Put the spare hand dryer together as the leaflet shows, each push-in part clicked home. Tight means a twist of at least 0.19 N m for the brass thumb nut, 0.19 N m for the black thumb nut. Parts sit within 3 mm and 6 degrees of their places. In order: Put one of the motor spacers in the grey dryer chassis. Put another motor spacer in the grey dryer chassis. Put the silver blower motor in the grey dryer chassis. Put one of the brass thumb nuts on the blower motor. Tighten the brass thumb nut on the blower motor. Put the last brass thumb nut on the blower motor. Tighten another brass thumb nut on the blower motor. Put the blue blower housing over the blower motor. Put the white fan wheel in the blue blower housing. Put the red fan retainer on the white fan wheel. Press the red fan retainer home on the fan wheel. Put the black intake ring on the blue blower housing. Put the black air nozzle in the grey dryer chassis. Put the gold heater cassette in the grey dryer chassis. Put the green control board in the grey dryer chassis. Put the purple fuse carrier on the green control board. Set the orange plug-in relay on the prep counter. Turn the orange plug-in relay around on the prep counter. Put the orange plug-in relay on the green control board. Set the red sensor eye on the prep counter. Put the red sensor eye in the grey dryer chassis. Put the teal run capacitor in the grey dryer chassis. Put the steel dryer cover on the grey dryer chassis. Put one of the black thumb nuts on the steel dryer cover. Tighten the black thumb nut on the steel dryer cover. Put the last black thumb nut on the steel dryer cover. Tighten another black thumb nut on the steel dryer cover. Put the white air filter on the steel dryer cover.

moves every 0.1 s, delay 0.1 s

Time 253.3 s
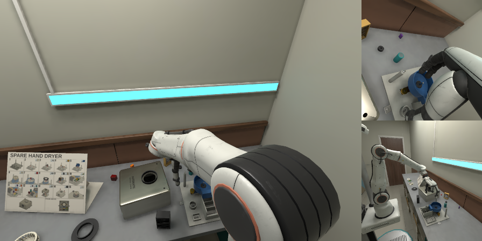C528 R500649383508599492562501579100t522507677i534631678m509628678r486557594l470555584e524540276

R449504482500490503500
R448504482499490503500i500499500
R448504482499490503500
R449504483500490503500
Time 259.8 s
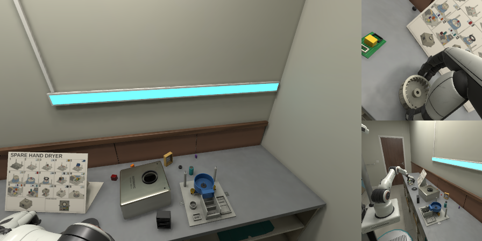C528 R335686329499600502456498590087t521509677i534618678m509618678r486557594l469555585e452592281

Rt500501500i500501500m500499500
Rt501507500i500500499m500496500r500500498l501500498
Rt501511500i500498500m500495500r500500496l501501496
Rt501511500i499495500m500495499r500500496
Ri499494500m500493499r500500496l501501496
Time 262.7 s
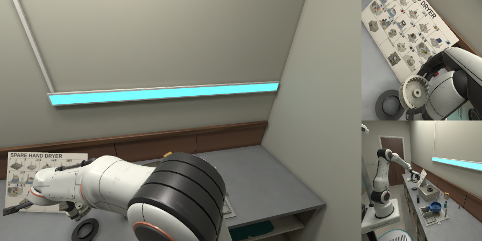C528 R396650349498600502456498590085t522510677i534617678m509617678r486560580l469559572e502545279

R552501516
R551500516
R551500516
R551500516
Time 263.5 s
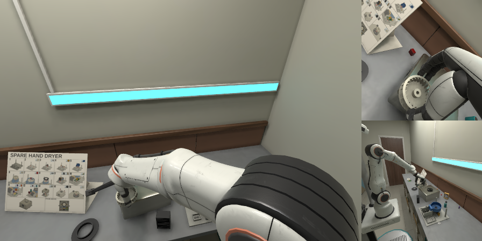C528 R441651363498600502456498590085t522510677i534617678m509617678r486560580l469559572e526540270

R552500516
R552500516
R551500516
R548501516
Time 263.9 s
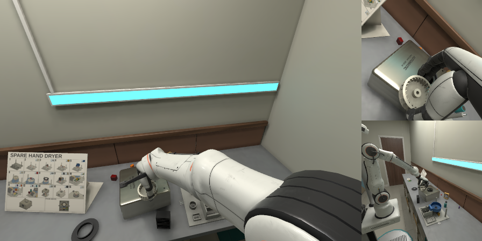C528 R463652370498600502456498590085t522510677i534617678m509617678r486560580l469559572e531539264

R548500516
R549501515
R550501515
R551501516
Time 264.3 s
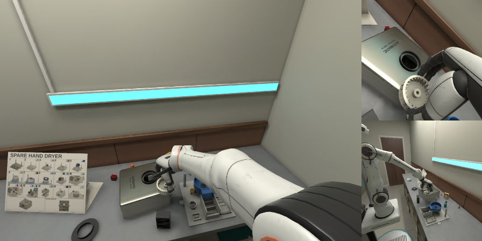C528 R487652378498600502456498590085t522510677i534617678m509617678r486560580l469559572e531539262

R552501517
R552502516
R552502516
R551501517
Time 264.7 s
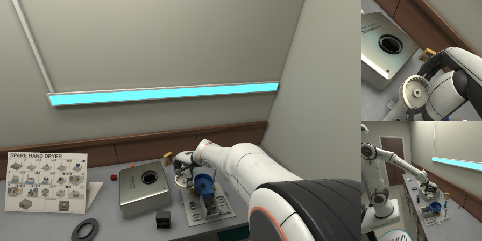C528 R507653384498600502456497590085t522510677i534617678m509617678r486560580l469559572e531539266

R548504515
R546508514500501499500
R534513510
R516518505
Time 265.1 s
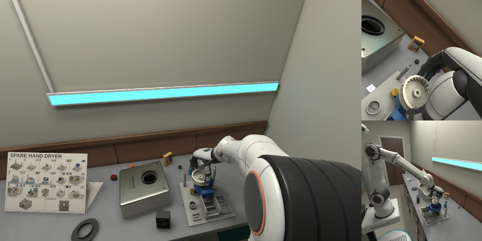C528 R528655391498600502456497590085t522510677i534617678m509617678r486560580l469559572e533540275

R504516500
hold
hold
hold
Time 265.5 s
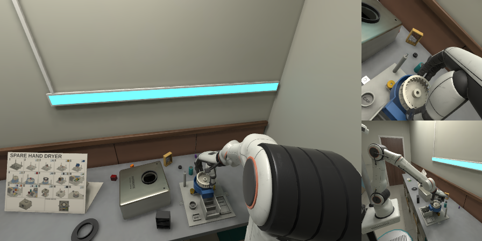C528 R533661393499600502457498590085t522510677i534617678m509617678r486560580l469559572e534541279

hold
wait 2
R499500500
hold
hold
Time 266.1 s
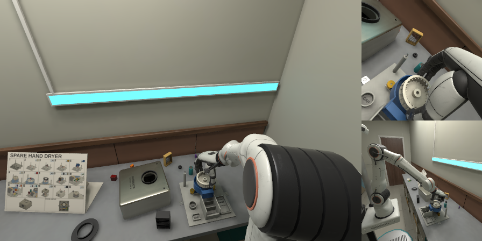C528 R532661393499600502457498590085t522510677i534617678m509617678r486560580l469559572e534541280

hold
R498504501
R496508502499499499500
R497509501
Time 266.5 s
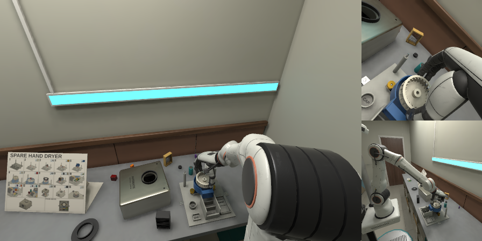C528 R531663393500600501456499590085t522510677i534617678m509617678r486560580l469559572e534541281

R499506500
R500506499
R500505499
hold
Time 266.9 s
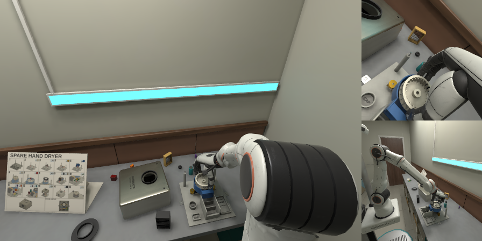C528 R531665394500600501456499590085t522510677i534616678m509616678r486560580l469559572e534541283

R500504499
hold
hold
R500498499
R500492499
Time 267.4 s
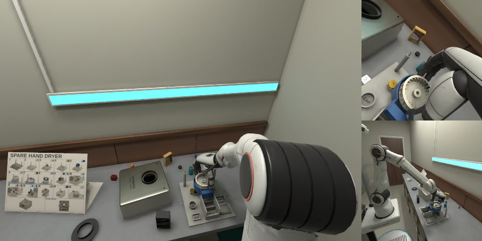C528 R531665394500600501456499590085t522510677i534616678m509616678r486560580l469559572e534541283

R500487499
R500486500
R500491500
hold
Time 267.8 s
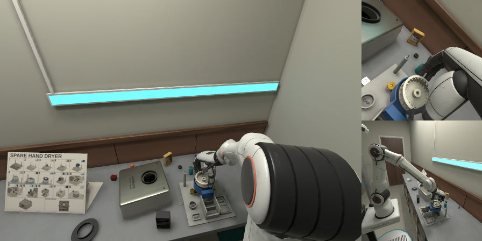C528 R531660394500600501456499590085t522510677i534616678m509616678r486560580l469559572e534541280

hold
R501506499
R501511499
R501511499
